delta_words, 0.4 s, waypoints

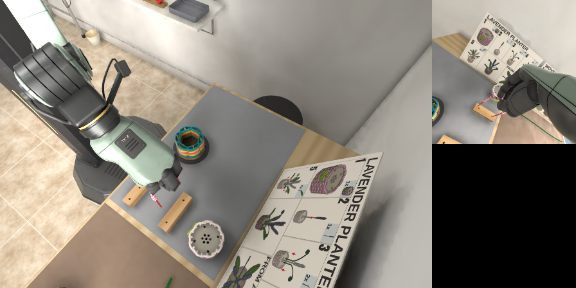R -124 481 210, -1 100 2, 82 2 -57, 3, tips 20 45 148, 30 67 149, 8 67 149, -13 50 69. Camera 700, -2 86 51, 100 2 0

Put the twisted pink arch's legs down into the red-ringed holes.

R right 21 up 16 away 145 tipnear 2 tipright 3 close 3t501505498i500497499m500498499r500500501
